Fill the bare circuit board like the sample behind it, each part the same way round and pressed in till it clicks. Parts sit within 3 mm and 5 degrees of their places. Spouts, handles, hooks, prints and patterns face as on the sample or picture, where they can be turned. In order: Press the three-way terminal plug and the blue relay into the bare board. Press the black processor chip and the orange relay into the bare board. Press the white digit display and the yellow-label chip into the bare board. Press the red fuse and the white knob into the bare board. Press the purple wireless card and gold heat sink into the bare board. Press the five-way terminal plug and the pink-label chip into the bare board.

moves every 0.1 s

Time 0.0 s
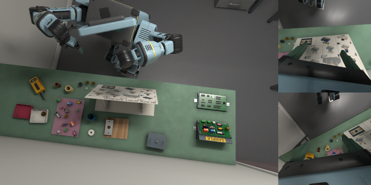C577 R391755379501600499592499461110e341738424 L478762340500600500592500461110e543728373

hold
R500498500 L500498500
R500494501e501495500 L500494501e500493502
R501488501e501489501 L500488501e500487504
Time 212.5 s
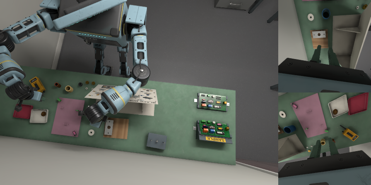C577 R345761302500600500402500518026e312714367 L438761272500600500538500592025e496723324

B495468478
B495469479
B496471481
B496473482
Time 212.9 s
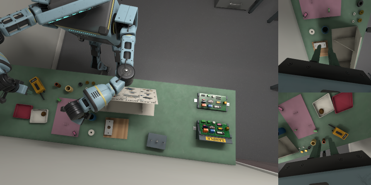C577 R324761311500600500403500524026e296714379 L416761277500600500544500590025e477723325

B496474482
B496476484
B496478485
B497480487
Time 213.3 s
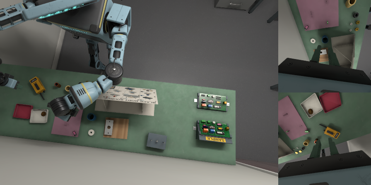C577 R309761320500600500404500528026e283714389 L399761281500600500548500588025e461723326

B497482488
B498484489
B498487491
B498489492
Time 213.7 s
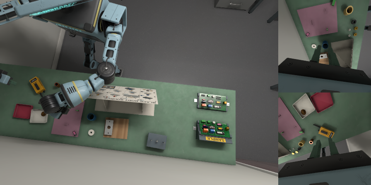C577 R300761326500600500405500531026e275714396 L388761284500600500551500586025e451723327

B499491494
B499493496
B499496497
hold
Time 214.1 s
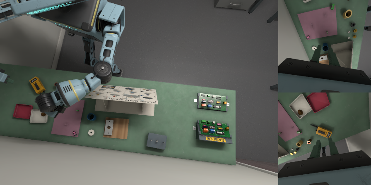C577 R296762328500600500405500532026e272714400 L384761285500600500552500585025e447723328

hold
hold
hold
hold
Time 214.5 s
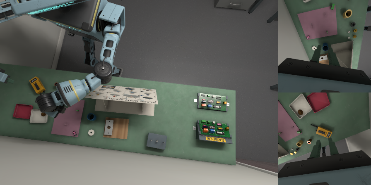C577 R296761328500600500405500532026e272714400 L384761285500600500552500586025e447723328

hold
hold
R498503501500502500500 L498503501
R494507503500504500500 L495507503
R488513507500508500500 L490513507
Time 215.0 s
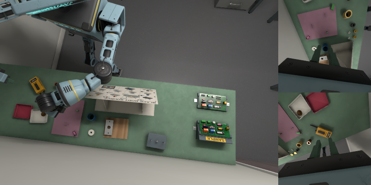C577 R295763329500600500406500535026e271715401 L383763286499600500552500586025e446724328

R484518510500511500500 L485518510
R477526513500513500500 L480525513500501500500
R472532515500514500500 L476531516
R468536517500514500500 L472537519
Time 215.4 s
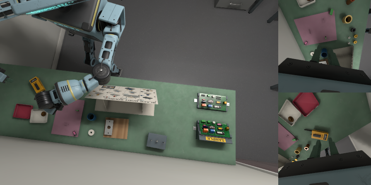C577 R286773334500600500415500552026e265720407 L375773291499600500553500585025e443729327

R466538519500514500500 L470539520
R468538519500515500500 L469540521500501500500
R472536516500515501500 L470539520
R478531513500514501500e493510513 L470540520
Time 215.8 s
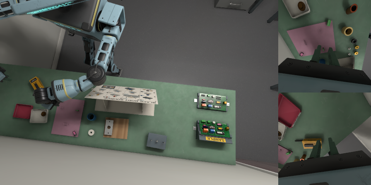C577 R272790342500600500428500570026e259728416 L362790301500600500553500585025e434738328

R483525509500514500500e495507510 L471540519
R489517506500514500500e497505506 L474537518
R494513504500514500500 L478535515500501500500
R498505501499513500500 L483526511
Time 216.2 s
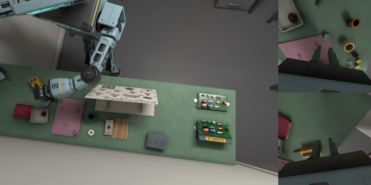C577 R267798345500600500443500582026e257730419 L351805308500600500554500584025e424746332

R500503500500512500500 L488522508
R500500500500509501500 L493514505
R500500500500506501500 L497509503
R500500500500503500500 L499504500
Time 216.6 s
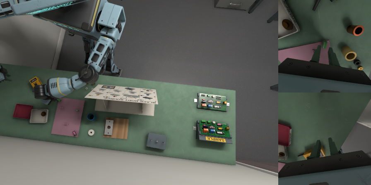C577 R267799345500600500457500590026e257730419 L347813311499600500554500584025e420750334

hold
L500500500
hold
hold
L501502500
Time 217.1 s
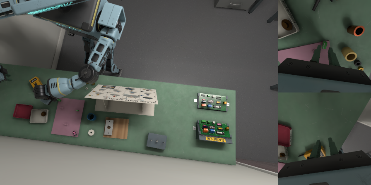C577 R267799345500600500458500591026e257730419 L347814311499600500554500584025e420750334

L501505500
L500509500
L500513500
L500515501
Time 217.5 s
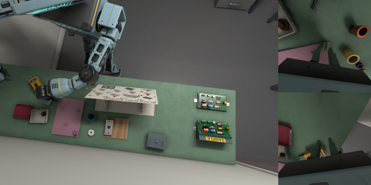C577 R267799345500600500458500591026e257730419 L347819311499600500554500584025e420752335

L500514500
L500510500
L500506500
hold
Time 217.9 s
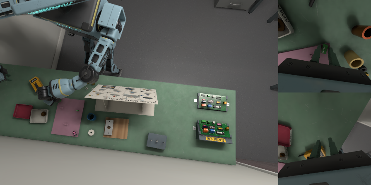C577 R267799345500600500458500591026e257730419 L347822311499600500554500584025e420754335

hold
L500500500500500499475
hold
hold
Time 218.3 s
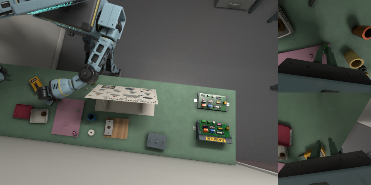C577 R267799345500600500458500591026e257730419 L347822311500600500554500584014e419754336

hold
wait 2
R500500500500504500500 L500495500
R500500500500508500500 L500489499500499500500
R500500500500516500500 L501480494500495500500
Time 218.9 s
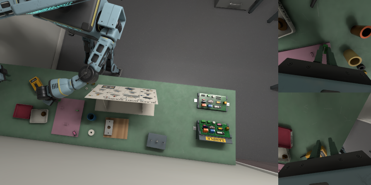C577 R267799345500600500466500594026e257730419 L347819311500600500553500585013e419753335

R500500500500523500500 L502472489500491500500
R500500500500528500500 L503461485500487500500
R500500500500531500500 L504453484500484500500
R500500500500532501500e501496499 L503450490500484500500
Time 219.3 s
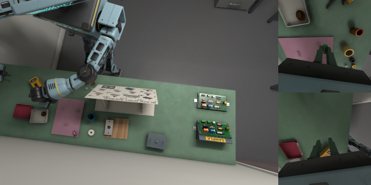C577 R267799345500600500508500600026e257731419 L348802304500600500534500594013e420745334

R500500500500533501500 L501449496500485500500
R501499500499533500500 L499449499500489500500
R500500501499532500500 L499452500500494500500
R499500500500530500500 L500458501
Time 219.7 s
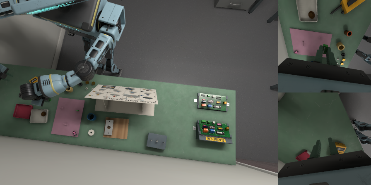C577 R267799345500600500554500584026e257730419 L348780304500600500521500598013e419733334

R500500500500526500500 L500466501
R501500500500519500500 L500477500
R500500500500512500500e501496498 L500487500
L500494500
